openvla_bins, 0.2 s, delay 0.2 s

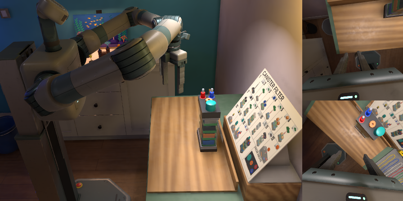R 91 -63 1201, 5 85 52, 57 40 -72, 90. L 60 -159 1542, 5 85 52, 1 52 -85, 37. Base. Camera 1720, -5 -85 -52

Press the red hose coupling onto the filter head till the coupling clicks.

done
